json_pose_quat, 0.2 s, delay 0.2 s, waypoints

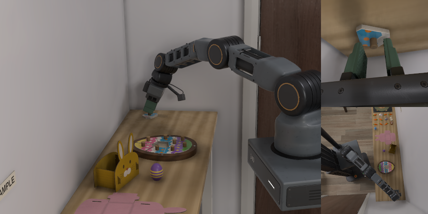R 421 -582 37, 36 -11 -93, 31 95 0, 30. Base. Camera 617 1336 690, -12 -94 -32, -99 13 -3
{"arm": {"position": [0.421, -0.582, 0.037], "rotation": [0.188, 0.154, 0.970, -0.028], "gripper": 0.030}, "base": [0.000, 0.000, 0.000]}

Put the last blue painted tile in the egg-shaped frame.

{"arm": {"position": [0.424, -0.583, 0.029], "rotation": [0.189, 0.155, 0.969, -0.031], "gripper": 0.002}}
